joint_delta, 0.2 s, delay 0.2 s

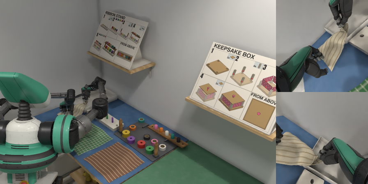R joints 106 29 -84 43 121 -61 -42, 746 -162 81, -2 20 -98, 64 75 14, 0, tips 13 42 124, 22 48 125, 4 51 125, -12 47 122, -27 49 109. L joints 114 -4 -96 74 63 -100 111, 581 -92 62, 0 0 -100, -81 -58 0, 39, tips 15 -20 125, 21 -74 126, 4 -74 125, -13 -75 122, -27 -76 109. Torso joints 112. Base. Camera -1146 -609 1165, 88 3 -47, 4 -100 1

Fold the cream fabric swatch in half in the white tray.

R499499500499500500499500t506531483i497482491m501490495l500501500 L458465500429468498512486t500492499i500506499m500505499r500505500l500505500 B500500500
